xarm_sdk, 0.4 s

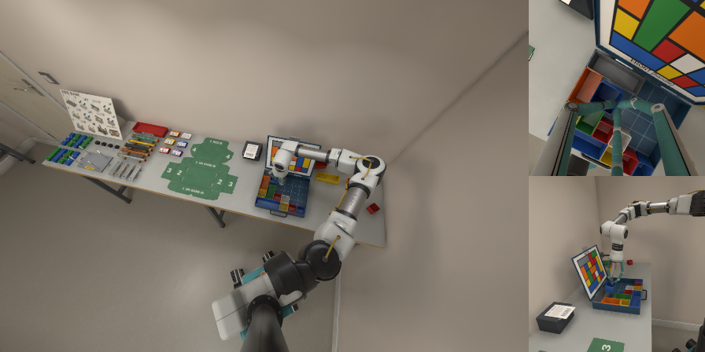R 499 -348 962, 16 -9 -98, -63 -77 -4, 0, tips 0 -7 198, 5 3 198, -4 3 198. Base. Head -25 60. Camera 37 -39 1980, 45 -21 -87, -43 -90 0
arm.set_servo_cartesian([499.4, -348.2, 961.6, -177.9, -10.4, -39.6])
arm.set_gripper_position(0)
arm.move_thumb(0.0, -7.4, 198.3)
arm.move_index(4.6, 3.4, 197.8)
arm.move_middle(-3.8, 3.1, 198.3)
base.move(0.0, 0.0, 0.0)
head.move(-25.3, 60.3)

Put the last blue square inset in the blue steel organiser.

arm.set_servo_cartesian([502.3, -343.3, 953.3, -177.7, -10.5, -39.5])
arm.set_gripper_position(61)
arm.move_thumb(0.0, 7.7, 192.4)
arm.move_index(-12.2, -7.4, 189.9)
arm.move_middle(13.3, -9.6, 189.3)
